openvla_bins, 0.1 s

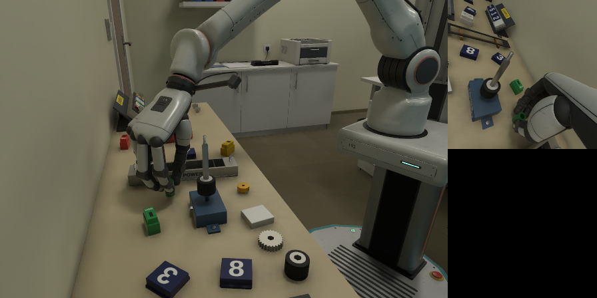R -116 69 652, 1 92 40, -54 34 -77, 10, tips 22 51 176, 33 81 178, 9 84 178, -14 57 88, -30 56 79. Camera 366, -1 -92 -40

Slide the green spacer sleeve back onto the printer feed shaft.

127 115 123 128 128 128 0 128 128 128 128 128 128 128 128 128 128 129 127 127 129 128
